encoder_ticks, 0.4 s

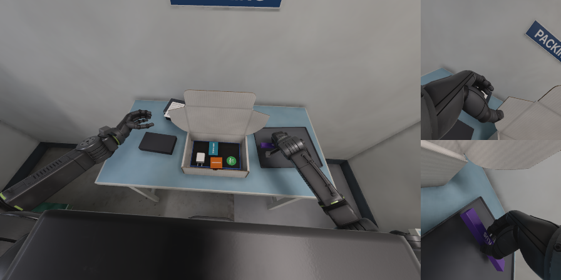R joints 6 35 -23 103 5 -59 20, 506 -290 56, 10 -28 -95, 99 14 7, 16, tips 13 21 105, 19 50 106, 3 50 106, -11 46 102, -23 44 92. L joints -18 64 -8 116 165 0 -28, 480 264 237, 41 -88 -25, -91 -42 0, 44, tips 12 -12 105, 18 -68 105, 3 -68 105, -10 -69 102, -24 -70 92. Torso joints 825. Base. Head 4 58. Camera 122 5 680, 53 3 -85, 6 -100 0
2111,2449,1791,3217,2106,1375,2278,16,13,21,105,19,50,106,3,50,106,-11,46,102,-23,44,92,1840,2781,1962,3364,3924,2043,1724,44,12,-12,105,18,-68,105,3,-68,105,-10,-69,102,-24,-70,92,825,0,0,2048,2089,2706

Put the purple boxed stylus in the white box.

2088,2563,1756,3358,2267,1415,2150,2,13,45,97,17,38,101,4,41,102,-10,43,101,-24,45,92,1841,2781,1962,3363,3924,2044,1725,44,13,-11,105,18,-68,105,3,-68,105,-10,-68,102,-24,-70,92,825,0,0,2048,2089,2706
